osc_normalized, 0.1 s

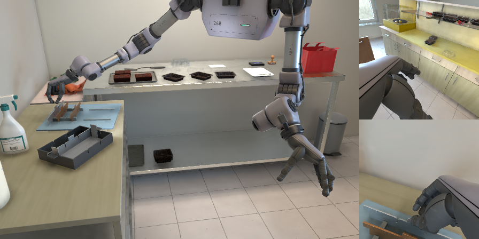R 449 -739 86, 37 5 -93, 53 -83 17, 7, tips 14 36 124, 21 59 125, 5 58 125, -11 40 66, -27 38 59. L 513 422 104, 64 2 -77, 12 -99 7, 96, tips 15 12 123, 26 -105 124, 5 -106 125, -16 -106 122, -40 -102 103. Base. Camera 1241 494 595, -76 -49 -42, -54 84 0

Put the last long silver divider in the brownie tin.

[0.000, 0.000, -0.013, 0.000, 0.000, 0.000, 0.86, 0.000, 0.000, 0.000, 0.000, 0.000, 0.000, 0.000, 0.000, 0.000, 0.000, 0.000, 0.000, 0.000, 0.000, 0.000, 0.000, 0.000, 0.000, 0.000, 0.000, 0.000, -1.00, 0.000, 0.000, 0.000, 0.000, 0.000, 0.000, 0.000, 0.000, 0.000, 0.000, 0.000, 0.000, 0.000, 0.000, 0.000, 0.000, 0.000, 0.000]
